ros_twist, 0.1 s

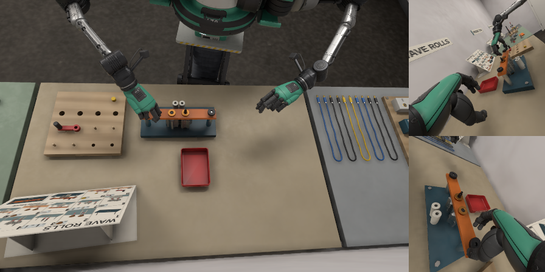R 416 -178 141, -1 0 -100, 57 82 -1, 51, tips 13 11 125, 24 77 126, 7 77 125, -10 40 66, -22 39 59. L 339 243 175, 32 -38 -87, -55 67 -50, 50, tips 15 -14 124, 24 -79 126, 6 -79 126, -10 -41 66, -22 -39 59. Base. Camera 827 5 924, -41 3 -91, -13 99 9

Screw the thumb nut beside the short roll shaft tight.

right_twist: {linear: {x: 0.027, y: 0.053, z: 0.000}, angular: {x: 0.00, y: 0.00, z: 0.00}}
right_gripper: {position: 0.036}
right_thumb: {thumb_x: 0.003, thumb_y: 0.013, thumb_z: 0.001}
right_index: {index_x: 0.000, index_y: 0.000, index_z: 0.000}
right_middle: {middle_x: 0.000, middle_y: 0.000, middle_z: 0.000}
right_ring: {ring_x: 0.000, ring_y: 0.000, ring_z: 0.000}
right_little: {little_x: 0.000, little_y: 0.000, little_z: 0.000}
left_twist: {linear: {x: 0.000, y: 0.000, z: 0.000}, angular: {x: 0.00, y: 0.00, z: 0.00}}
left_gripper: {position: 0.050}
left_thumb: {thumb_x: 0.000, thumb_y: 0.000, thumb_z: 0.000}
left_index: {index_x: 0.000, index_y: 0.000, index_z: 0.000}
left_middle: {middle_x: 0.000, middle_y: 0.000, middle_z: 0.000}
left_ring: {ring_x: 0.000, ring_y: 0.000, ring_z: 0.000}
left_little: {little_x: 0.000, little_y: 0.000, little_z: 0.000}
cmd_vel: {linear: {x: 0.000, y: 0.000}, angular: {z: 0.00}}
